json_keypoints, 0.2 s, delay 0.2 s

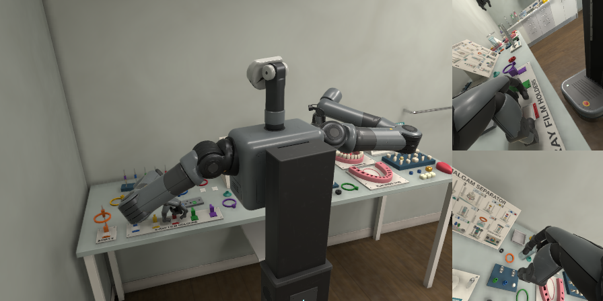R 419 -431 1182, 0 1 -100, 95 -32 0, 17, tips 17 23 124, 26 69 125, 6 44 75, -13 40 67. L 428 303 870, -10 -4 -99, -6 100 -4, 25, tips 17 -18 108, 26 -74 109, 6 -44 75, -13 -40 66. Base. Camera -854 480 1754, 87 -30 -40, -34 -94 -4
{"right": {"points": [418.8, -432.2, 1301.9, 401.9, -424.9, 1181.9, 436.5, -436.6, 1181.9], "thumb": [16.9, 23.4, 123.8], "index": [25.5, 69.0, 124.9], "middle": [5.6, 43.9, 75.0], "ring": [-13.1, 40.3, 66.7]}, "left": {"points": [440.5, 307.8, 988.9, 426.7, 325.0, 868.8, 429.3, 280.6, 870.4], "thumb": [17.3, -18.0, 108.0], "index": [26.5, -74.4, 109.3], "middle": [5.6, -43.7, 74.6], "ring": [-13.1, -40.1, 66.5]}, "base": [0.0, 0.0, 0.000]}

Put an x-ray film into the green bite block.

{"right": {"points": [418.8, -432.1, 1301.7, 401.9, -424.8, 1181.7, 436.4, -436.6, 1181.7], "thumb": [17.2, 22.9, 123.7], "index": [25.9, 68.4, 124.9], "middle": [5.6, 43.9, 75.1], "ring": [-13.2, 40.3, 66.3]}, "left": {"points": [439.9, 308.6, 993.5, 426.3, 325.4, 873.4, 428.9, 280.9, 875.2], "thumb": [16.9, -18.0, 108.0], "index": [26.4, -75.5, 109.3], "middle": [5.6, -43.7, 74.7], "ring": [-13.1, -40.1, 66.6]}}
